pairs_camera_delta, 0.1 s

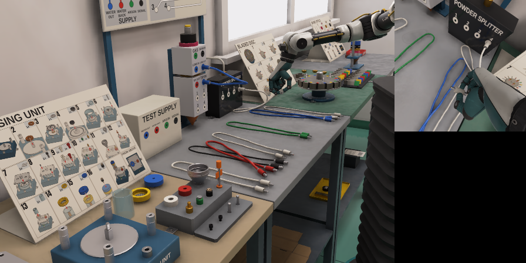R 362 -157 1757, 30 95 -7, -81 29 52, 1, tips 18 35 105, 18 58 107, 7 45 63, -10 42 56, -22 42 51. Base. Camera 548, -4 -94 -34

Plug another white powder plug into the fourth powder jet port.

position x=+1 y=+0 z=+0 rotation rx=+0.0 ry=-0.1 rz=+0.0 grip=-1 thumb thumb_x=+3 thumb_y=+21 thumb_z=-14 index index_x=+4 index_y=-20 index_z=-14 middle middle_x=+0 middle_y=+0 middle_z=+0 ring ring_x=+0 ring_y=-1 ring_z=+0 little little_x=+1 little_y=+0 little_z=+0 | base forward=+1 left=+1 turn_left=+0.4
